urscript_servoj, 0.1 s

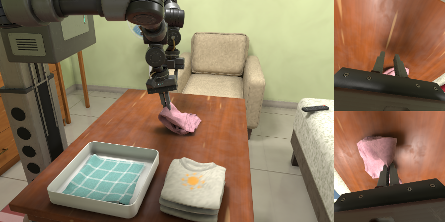R joints 94 1 -119 103 -63 -14 100, 480 -37 78, 20 0 -98, -98 -1 -20, 5. L joints 92 29 -110 110 -63 -4 79, 473 164 101, 0 -14 -99, 100 -2 0, 24. Torso joints 730. Camera 603 -952 510, -12 89 -44, 99 13 0
servoj([1.6407, 0.0146, -2.0718, 1.7915, -1.1037, -0.2388, 1.7488]) # right
rq_move(244) # right
servoj([1.6046, 0.5005, -1.9271, 1.9217, -1.1038, -0.0633, 1.3755]) # left
rq_move(198) # left
set_torso([0.730])

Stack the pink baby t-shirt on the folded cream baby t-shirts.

servoj([1.6856, 0.0195, -2.0624, 1.7841, -1.1020, -0.1701, 1.7356]) # right
rq_move(241) # right
servoj([1.6049, 0.5010, -1.9270, 1.9227, -1.1039, -0.0635, 1.3760]) # left
